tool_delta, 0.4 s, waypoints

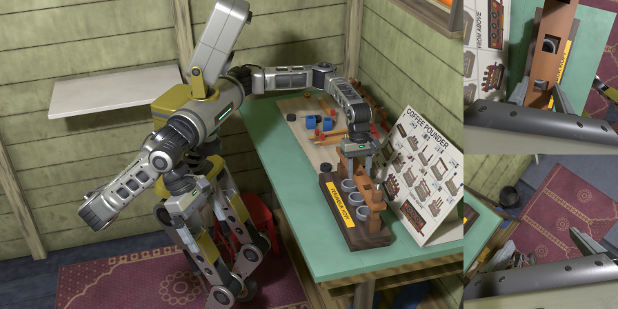R -114 800 857, 37 91 -21, -49 0 -87, 110. L 345 996 1301, 3 98 -18, -99 0 -14, 47. Base. Camera 1162, -4 57 82, 100 7 0

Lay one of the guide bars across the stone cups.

R500500500500500500500 L492500541500500500490 B500500500
